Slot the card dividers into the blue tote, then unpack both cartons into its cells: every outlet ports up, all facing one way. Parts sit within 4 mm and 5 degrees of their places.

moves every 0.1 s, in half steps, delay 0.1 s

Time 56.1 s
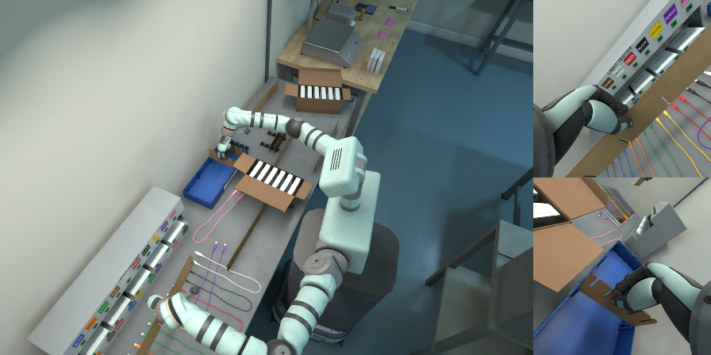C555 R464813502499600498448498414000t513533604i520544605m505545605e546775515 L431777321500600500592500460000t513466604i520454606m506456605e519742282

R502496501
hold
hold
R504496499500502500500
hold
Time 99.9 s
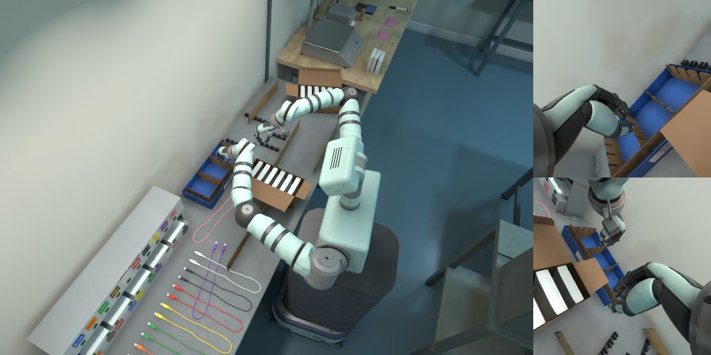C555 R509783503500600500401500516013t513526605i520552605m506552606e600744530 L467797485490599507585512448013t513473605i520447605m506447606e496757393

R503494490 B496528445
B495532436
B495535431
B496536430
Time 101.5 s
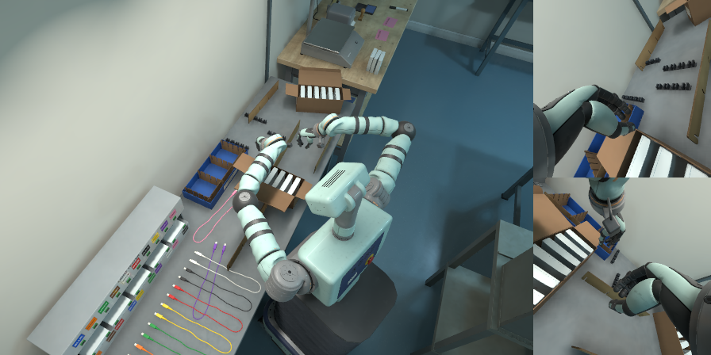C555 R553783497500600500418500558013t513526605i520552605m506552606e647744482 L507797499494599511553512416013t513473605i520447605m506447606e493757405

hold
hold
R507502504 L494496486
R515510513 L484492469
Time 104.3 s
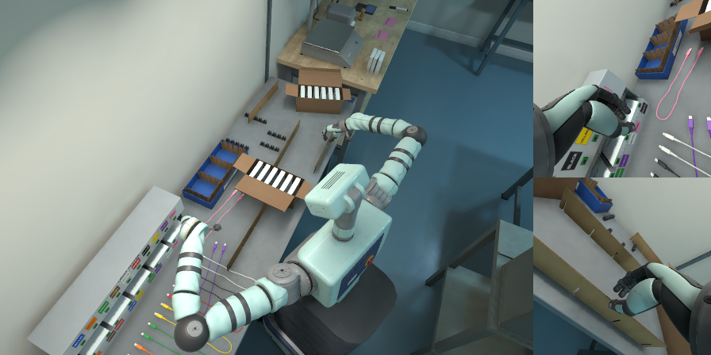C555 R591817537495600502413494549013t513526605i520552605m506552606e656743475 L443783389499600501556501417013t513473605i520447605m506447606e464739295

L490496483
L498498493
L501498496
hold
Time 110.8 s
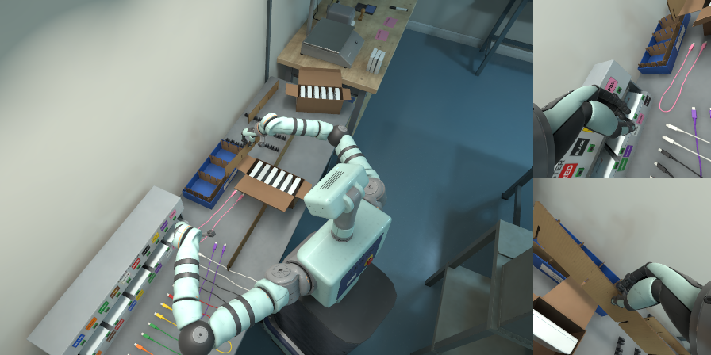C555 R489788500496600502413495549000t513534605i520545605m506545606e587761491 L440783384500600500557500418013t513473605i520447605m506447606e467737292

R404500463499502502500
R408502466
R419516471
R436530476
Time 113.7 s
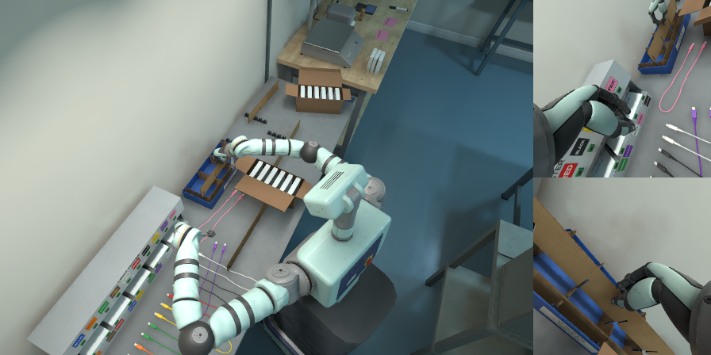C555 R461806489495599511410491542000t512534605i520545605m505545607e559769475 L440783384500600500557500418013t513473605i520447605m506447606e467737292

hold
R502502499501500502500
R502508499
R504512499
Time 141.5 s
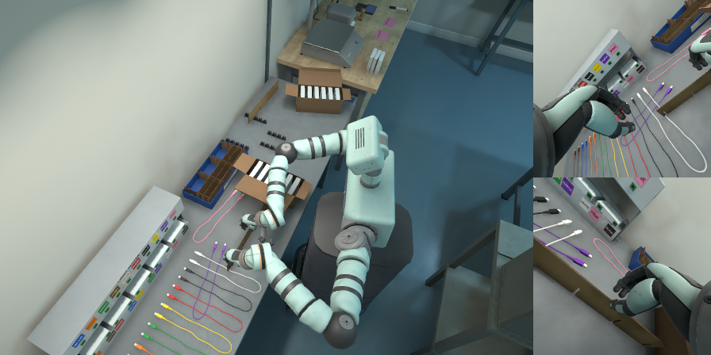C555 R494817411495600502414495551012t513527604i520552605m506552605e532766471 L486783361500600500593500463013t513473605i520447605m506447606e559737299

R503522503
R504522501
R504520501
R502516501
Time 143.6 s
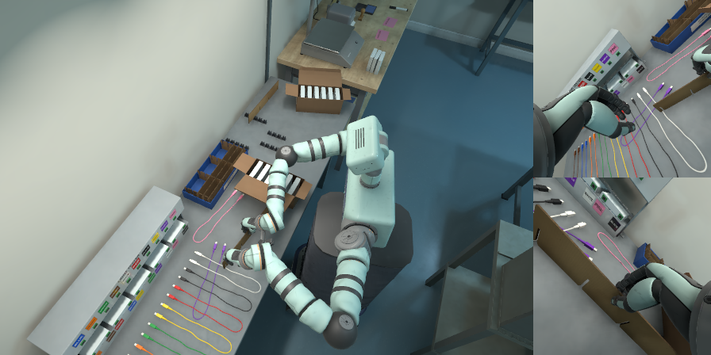C555 R494824411495600502414495551000t513533604i520545605m506544606e533770471 L486783361500600500593500463013t513473605i520447605m506447606e559737299

R502494501 L502496499
R502484501 L501496490
R502472501 L496496476
R498474493500494500500 L494496455
R492482483500488500500 L490496437
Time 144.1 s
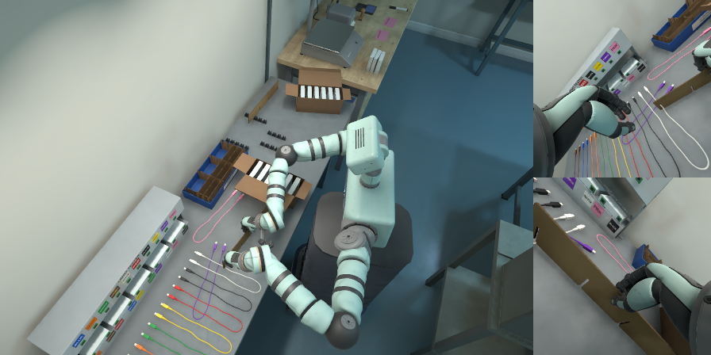C555 R494821411495600502414495551000t513533604i520545605m506544606e533769471 L485783358500600500593500463013t513473605i520447605m506447606e561736299

R490490476500484500500 L487496426
R487494473500482500500 L484496421
R485494473500480500500 L484496421
R485494473499480502500 L486496423
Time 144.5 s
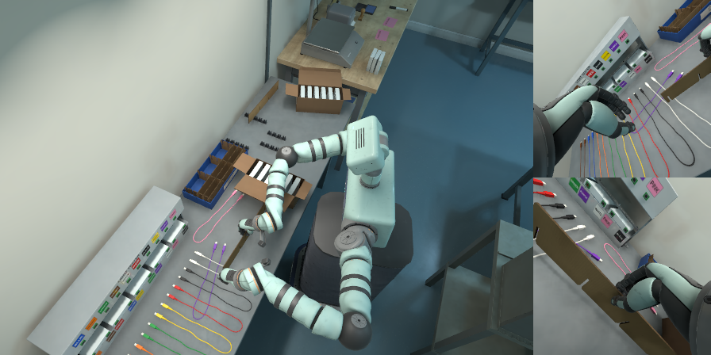C555 R491819406496600502409495541000t513533604i520545605m506544606e533769468 L482783342500600501593500463013t513473605i520447605m506447606e568733298

R487494473499482502500 L487496426
R487494473499482502500e503490480 L488496432
R486490475499482502500e501476482 L492496448
R489480478500484500500t500509497i499496499e500466484 L497496466
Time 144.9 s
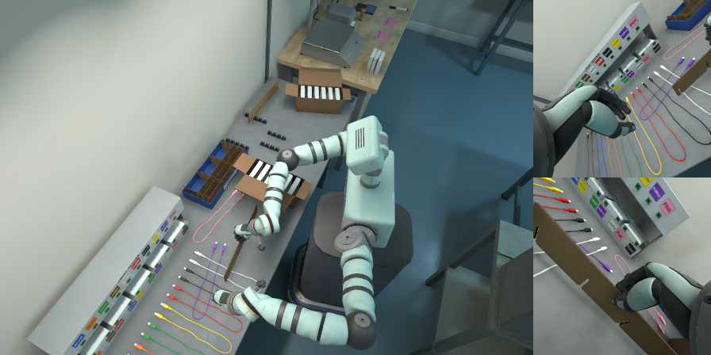C555 R487819400495600502404495528000t513533604i520545605m506544606e534768465 L479782326500600501593500463013t513473605i520447605m506447606e571732298

R493456488e499454489 L500496485
R496430499e499450498
R497408503498498499500e499448504
R496394505
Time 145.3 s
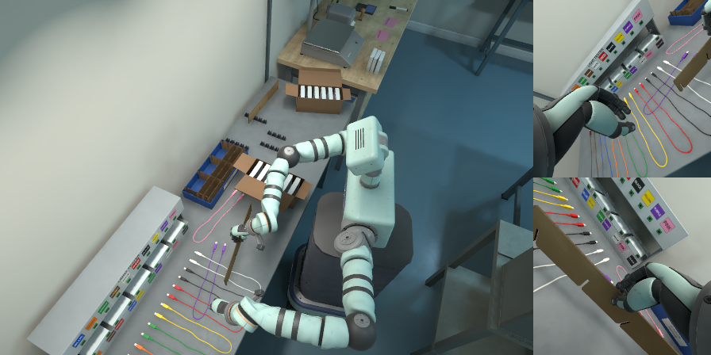C555 R485812396495600502402495521000t513533604i520545605m506544606e534759463 L478783321500600501593500463013t513473605i520447605m506447606e571732298

R496392505
R496398507
R493416517500502500500
R489440532499504502500
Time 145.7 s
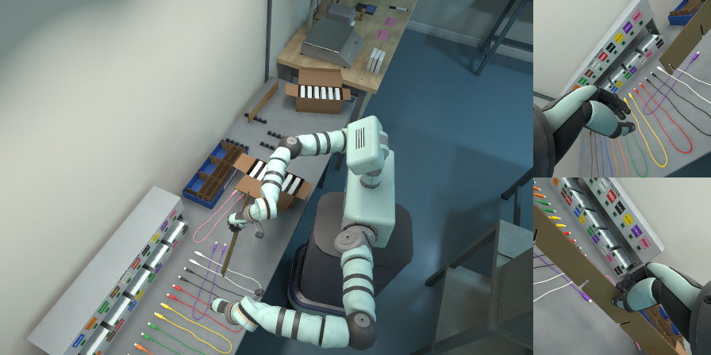C555 R484788397495600501402495520000t513533604i520545605m506544606e534747464 L478782321500600500593500463013t513473605i520447605m506447606e571732298

R482466559499506502500
R475486584500508500500
R469496597500508500500
R467498603500508500500e493516571
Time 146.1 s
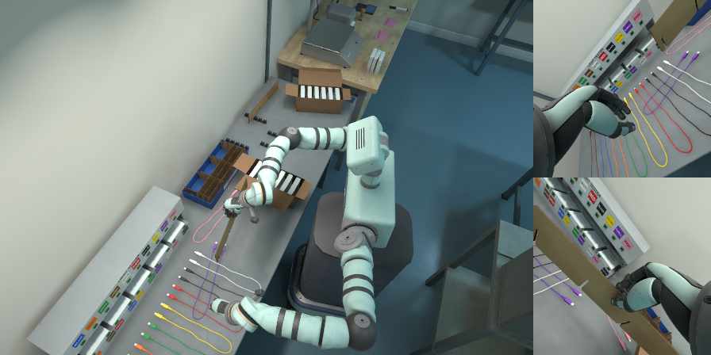C555 R479780409495600501403495524000t513533604i520545605m506544606e533743473 L478783321500600500593500463013t513473605i520447605m506447606e571732298

R467498603500510500500e496522567
R467496603502510501500
R467496603502510501500
R467496603500510500500
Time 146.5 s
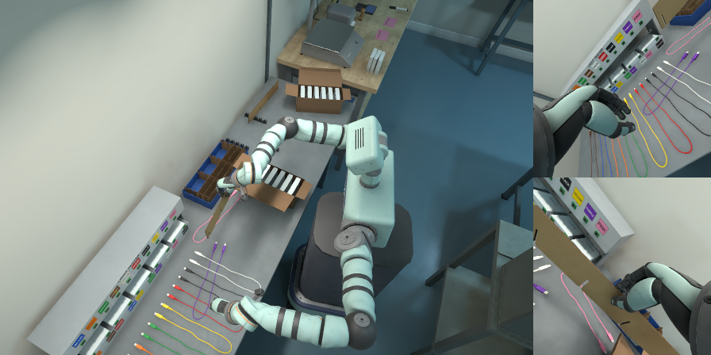C555 R471780431495600501405495531000t513533604i520545605m506544606e532746489 L478783321500600500593500463013t513473605i520447605m506447606e571732298

R467498605500510500500
R467500605500510500500
R467506603500510500500
R468516601500510500500
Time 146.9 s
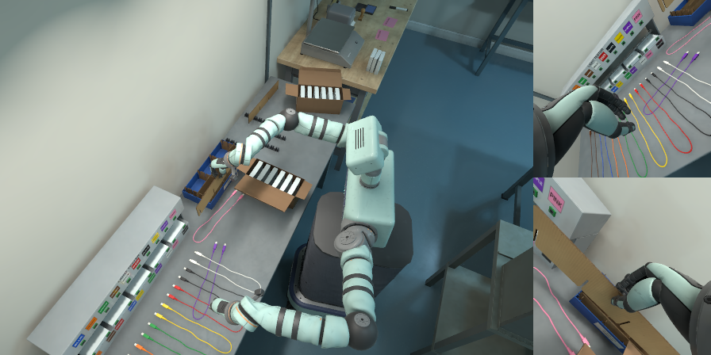C555 R463780454495600501408495538000t513533604i520545605m506544606e534748502 L478782321500600500593500463013t513473605i520447605m506447606e571732298

R470530595502508501500 L502496501
R471544591502508501500
R472554588500508500500
R475560584500508500500t499508497m499494497
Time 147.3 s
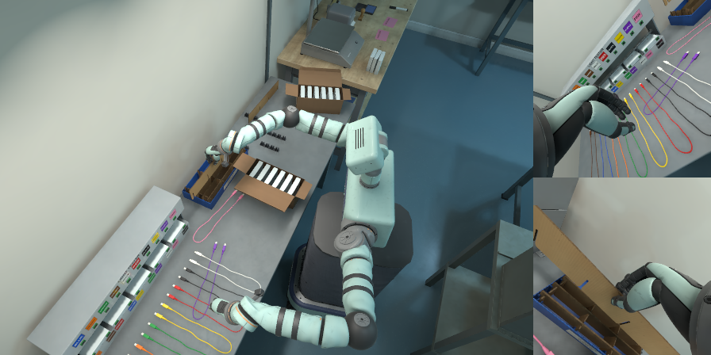C555 R456785472496600502410495543000t513533604i520545605m506544606e537754511 L478782321500600500593500463013t513473605i520447605m506447606e571732298

R477556577501506502500
R479548567501506502500
R487534548
R494520529500504500500
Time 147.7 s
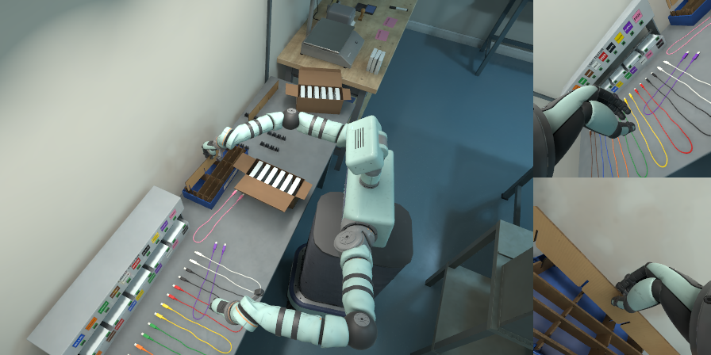C555 R449799491496600502413495548000t512533604i520545605m505544605e538761514 L478782321500600500593500463013t513473605i520447605m506447606e571732298

R500508516
hold
hold
R502496501499500502500
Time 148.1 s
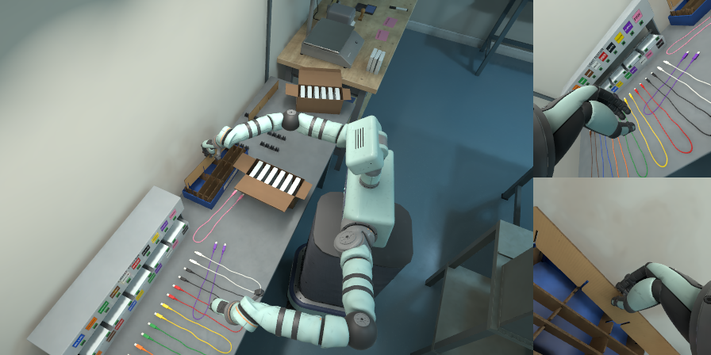C555 R448803495496600502413495550000t512533604i520544605m505544605e538762514 L478782321500600500593500463013t513473605i520447605m506447606e571732298

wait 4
L503496503
hold
L503494503
hold
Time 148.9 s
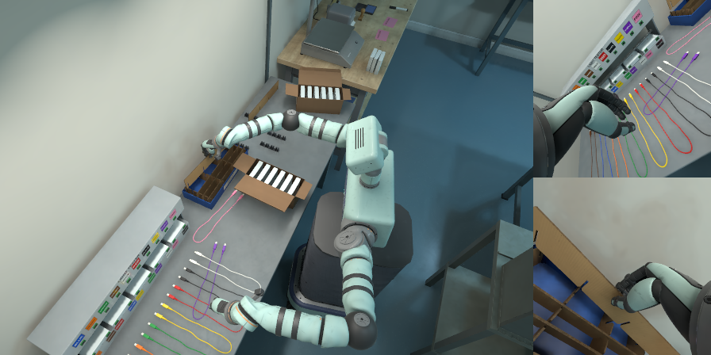C555 R447803495495600502413495550000t512533604i520544605m505544605e538762515 L478782321500600500593500463013t513473605i520447605m506447606e571732298

L503496503
hold
R504500501500498500500
R504502501501494502500
R503506503501492504500
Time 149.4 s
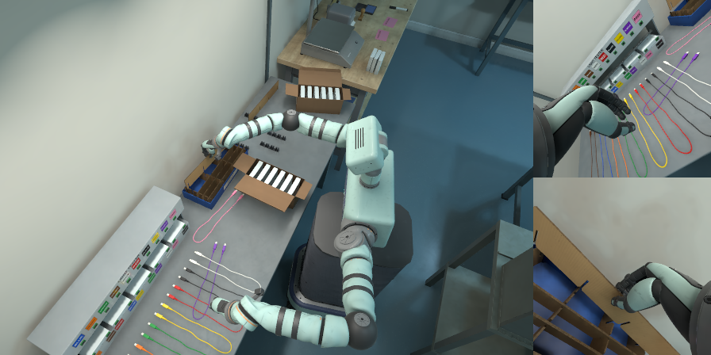C555 R447803495495600502413495549000t512533604i520544605m505544605e539763515 L478782321500600500593500463013t513473605i520447605m506447606e571732298

R505510504501488504500
R506510502501488504500
R504508499501490504500
R504504501501494504500
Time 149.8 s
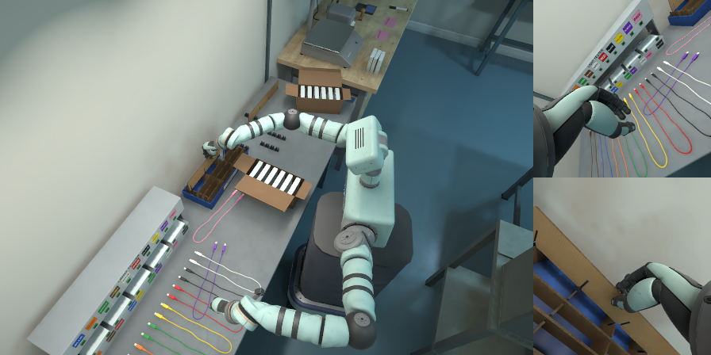C555 R448806495492600503409491542000t512533604i520544605m505544605e540765518 L478782321500600500593500463013t513473605i520447605m506447606e571732298

hold
hold
hold
R501504502500498500500
R501510502498498499500
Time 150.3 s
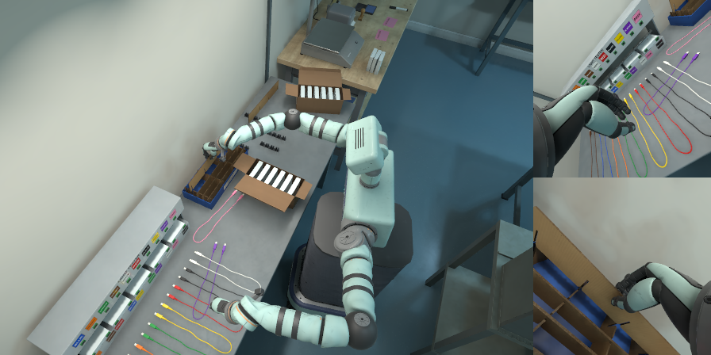C555 R448806495490599503409490540000t512533604i520544605m505544605e541765519 L478782321500600500593500463013t513473605i520447605m506447606e571732298

R502514501
R502514501
R502514501
R504514501
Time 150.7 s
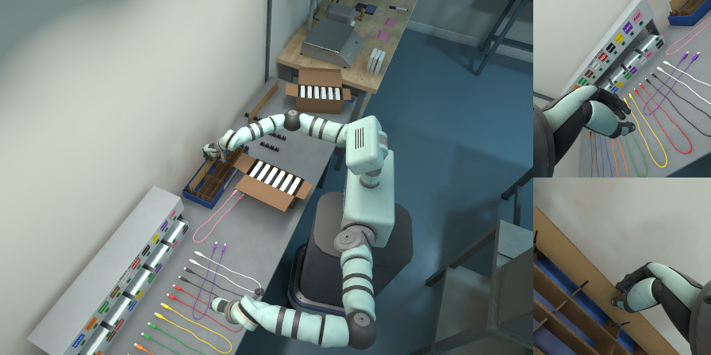C555 R447810495491600502408490539000t512533604i520544605m505544605e541767518 L478782321500600500593500463013t513473605i520447605m506447606e571732298

R504512501
R503510503
R503506503
hold
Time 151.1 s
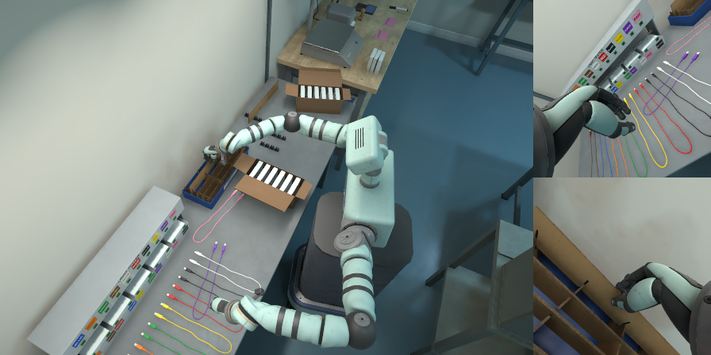C555 R447813496490600502408490539000t512533604i520544605m505544605e541769518 L478782321500600500593500463013t513473605i520447605m506447606e571732298

hold
hold
R502504499e497496495
R502514499
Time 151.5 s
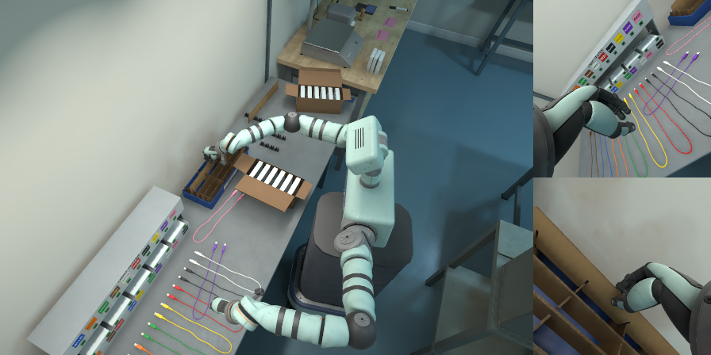C555 R447814495490600502408490539000t512533604i520544605m505544605e541769518 L478782321500600500593500463013t513473605i520447605m506447606e571732298

R504524501
R504532501
R502526501
R504518501502500501500t500507498i500498499m500496498
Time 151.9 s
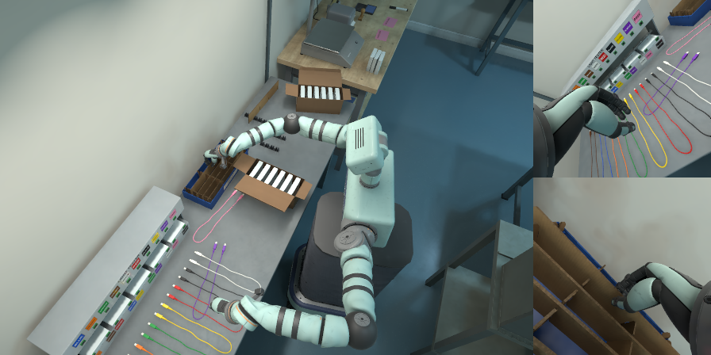C555 R447820495490600502408490539000t512533604i520544605m505544605e541771518 L478782321500600500593500463013t513473605i520447605m506447606e571732298

R504508501t500502500i500499500m500499500
Rt500499500i500501500m500501500
Rt500499500i500501500
Rt500498500i500502500m500502500
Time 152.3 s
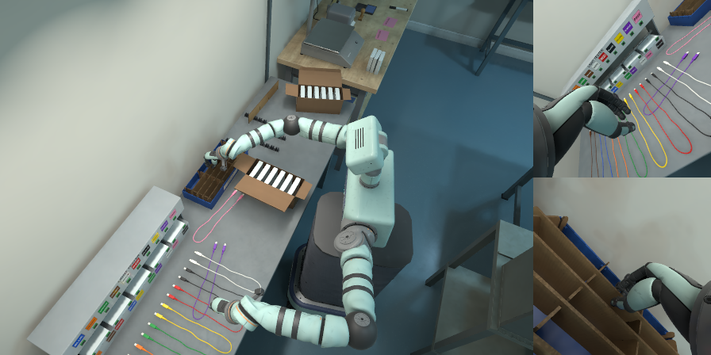C555 R447822495490599503409490539001t512531605i520545606m506545606e541772517 L478782321500600500593500463013t513473605i520447605m506447606e571732298

Rt500498500i500503500m500503500
Rt500495500i500506500m500507500
Rt500496500
Rt500498500
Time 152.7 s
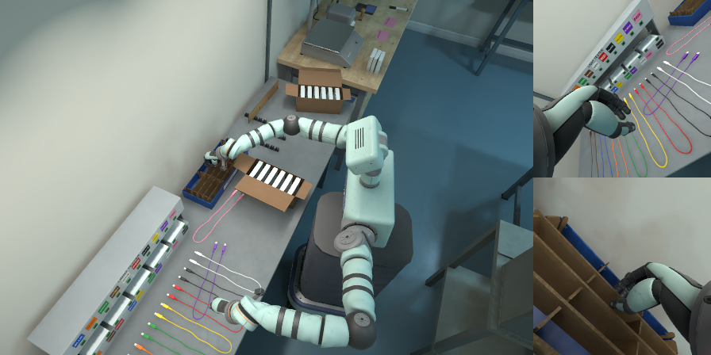C555 R447822495490599503409490539009t512528605i520549605m506549606e541772517 L478782321500600500593500463013t513473605i520447605m506447606e571732298

hold
R503494503
R503484503
R503472503
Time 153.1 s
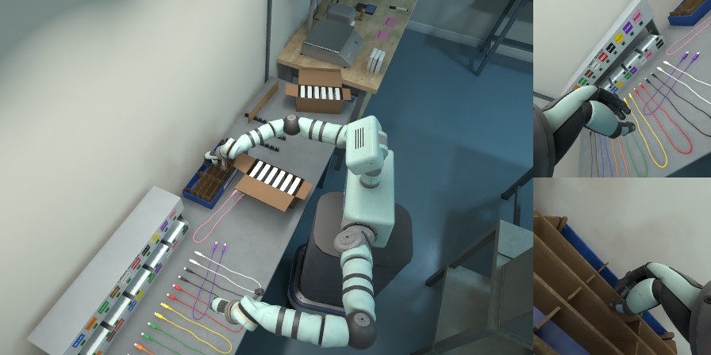C555 R447821495490599503409490539012t512527605i520552605m506552606e541772517 L478782321500600500593500463013t513473605i520447605m506447606e571732298

R509466513
R517464528
R530470550498502499500
R540480571498504499500t501500500
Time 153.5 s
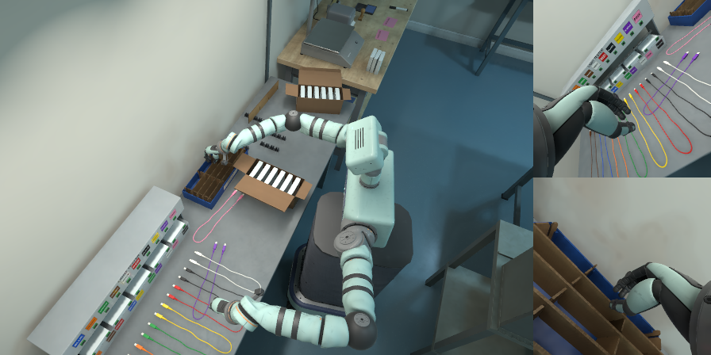C555 R449814499490599503409490539012t512527605i520552605m506552606e543769521 L478782321500600500593500463013t513473605i520447605m506447606e571732298

R547486586
R548484590501504498500e549484557
R549486592e550482553
R549488592501504498500e553486550
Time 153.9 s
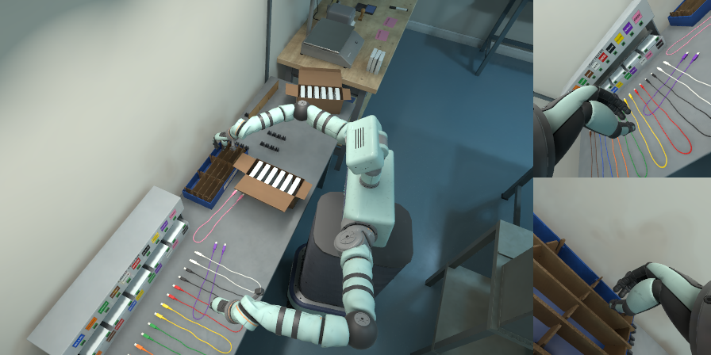C555 R459811518491600503410490542012t513527605i520552605m506552606e552767534 L478782321500600500593500463013t513473605i520447605m506447606e571732298

R550490590499504498500
R550490590499504498500
R549492592
R549494592500504500500
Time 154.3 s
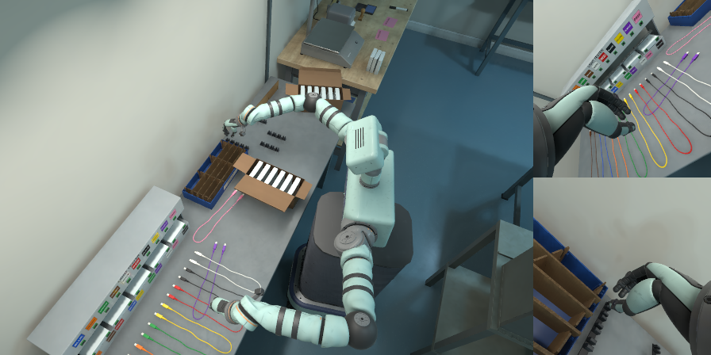C555 R469810538492600503411492544012t513527605i520552605m506552606e565764545 L478782321500600500593500463013t513473605i520447605m506447606e571732298

R550496590500504500500
R550496590501504498500
R549498592501504498500
R549498592498504499500
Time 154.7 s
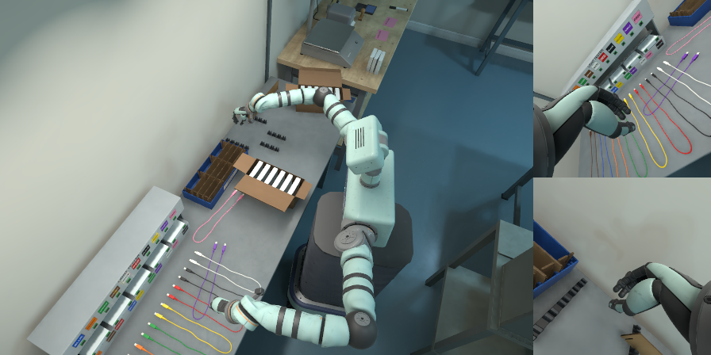C555 R480810558493600503412492547012t513527605i520552605m506552606e577761552 L478782321500600500593500463013t513473605i520447605m506447606e571732298

R550498590498504499500
R548500590501504498500
R548502590e523490506
R550504590500504500500
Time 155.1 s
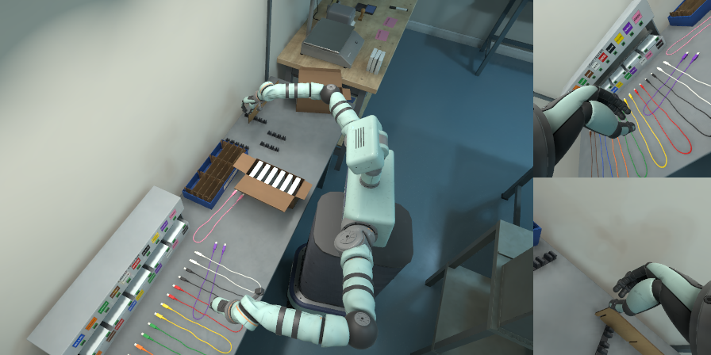C555 R490810579494600502413493549012t513527605i520552605m506552606e585760555 L478782321500600500593500463013t513473605i520447605m506447606e571732298

R550504590500504500500
R548510588501504498500
R548510588501504498500
R548512588501504498500
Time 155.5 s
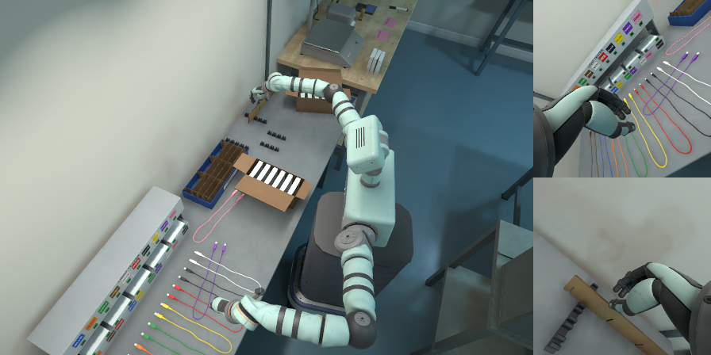C555 R500812599495600502414494551012t513527605i520552605m506552606e589760556 L478782321500600500593500463013t513473605i520447605m506447606e571732298

R542510580
R537508568502502499500
R528504549
R517502528502502501500
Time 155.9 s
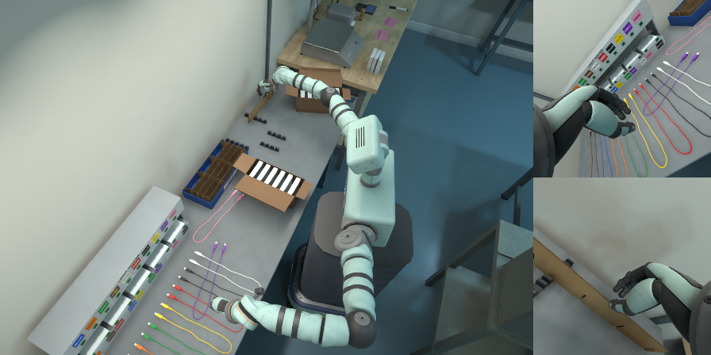C555 R509815615495600502415495553012t513527605i520552605m506552606e586765555 L478782322500600500593500463013t513473605i520447605m506447606e571732298

R509500513
hold
R502496499
hold
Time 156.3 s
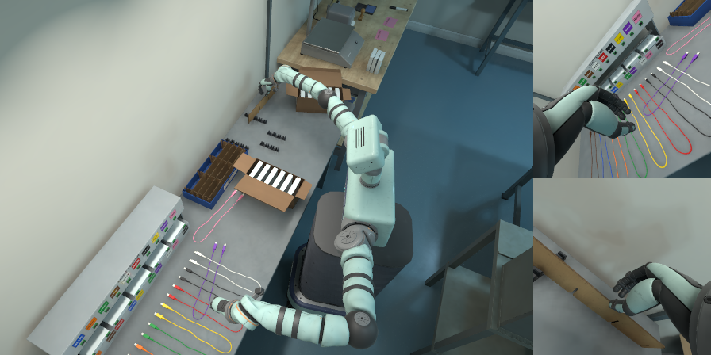C555 R510816618495600502416494554012t513527605i520552605m506552606e583766554 L478782321500600500593500463013t513473605i520447605m506447606e571732298

hold
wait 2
R501496496
R502496494
hold
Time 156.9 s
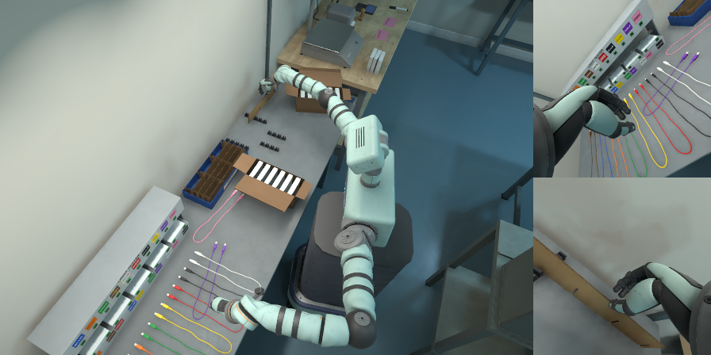C555 R510816618495600503416494554012t513527605i520552605m506552606e583766554 L478782321500600500593500463013t513473605i520447605m506447606e571732298

hold
hold
R503506497
R503516497
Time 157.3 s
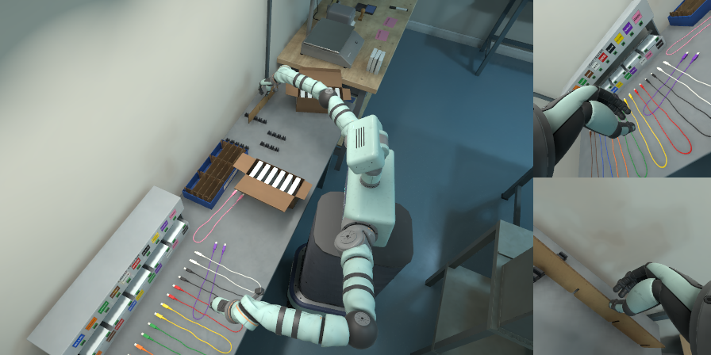C555 R510816618495600503416494554012t513527605i520552605m506552606e584766554 L478782321500600500593500463013t513473605i520447605m506447606e571732298

R505522497
R505524497
R502520499
R502516499
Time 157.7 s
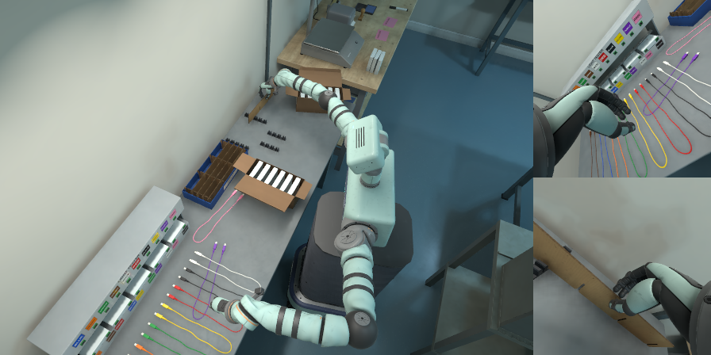C555 R510821618495600503416494554012t513527605i520552605m506552606e584769554 L478782321500600500593500463013t513473605i520447605m506447606e571732298

R502508499
hold
hold
Rt500504500i500497500m500496500
Rt500506500i500494500m500494500
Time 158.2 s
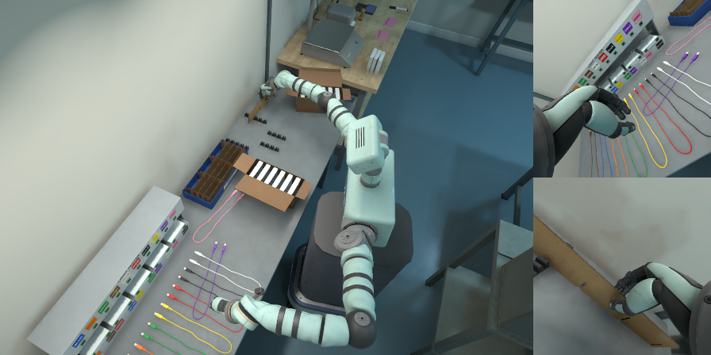C555 R510823618495600503416494554012t513527605i520552605m506552606e583770553 L478782321500600500593500463013t513473605i520447605m506447606e571732298

Rm500494500
Rt500506500i500494500m500493500
Rt500506500i500494500
Rt500504498i499498499m499498498
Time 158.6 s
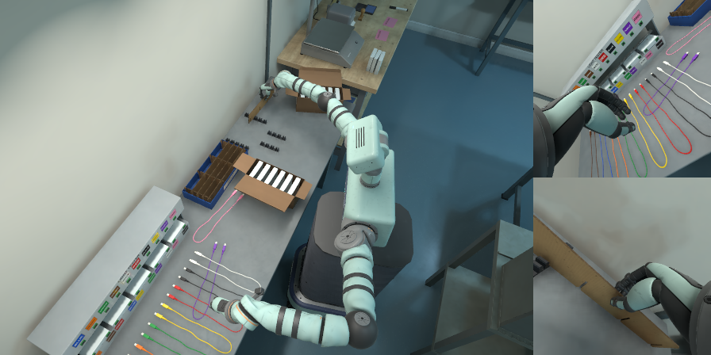C555 R510823618495600503416494554002t513532605i521546606m506546606e583770553 L478782321500600500593500463013t513473605i520447605m506447606e571732298

Rt501508497i498498498m499497497
Rt501509496i498498498m499496497
Rt501510497i499496499m500495498
Rt501508497m500494498
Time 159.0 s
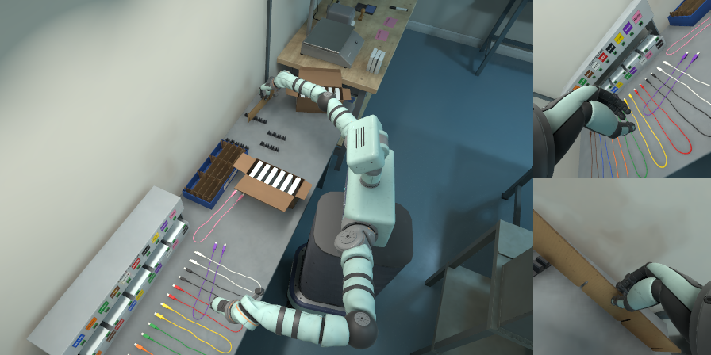C555 R510823618495600503416494554000t513534604i520545605m505546605e583770553 L478782321500600500593500463013t513473605i520447605m506447606e571732298

R503494497i499495498
R502484499
R501470496
R495456486
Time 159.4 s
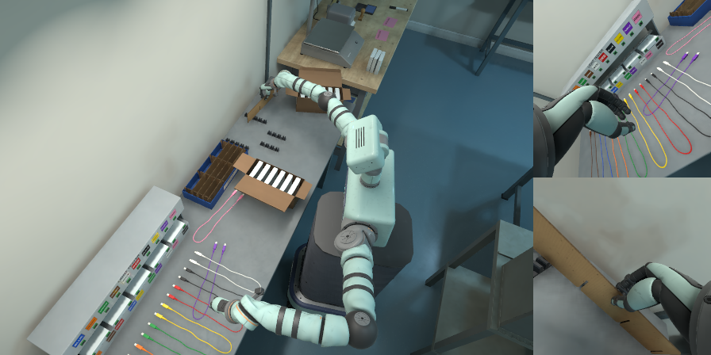C555 R510822618495600503416494554000t513533604i520545605m506545606e584770554 L478782321500600500593500463013t513473605i520447605m506447606e571732298

R487450473
R472450451
R461452429
R456454419e503462503
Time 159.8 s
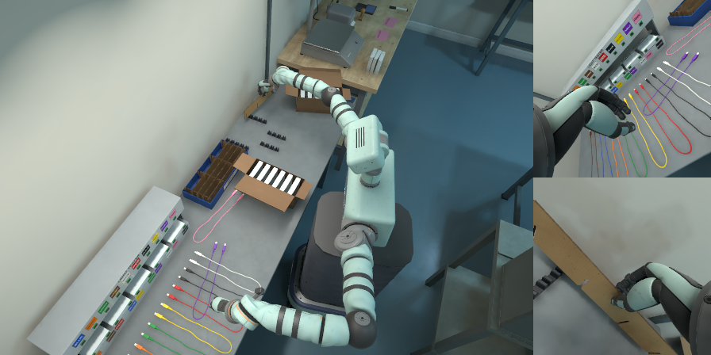C555 R508814614495600503416494554000t513533604i520545605m506544606e588763555 L478782322500600500593500463013t513473605i520447605m506447606e571732298

R454454417498498499500
R453456416
R453458416
R451464414
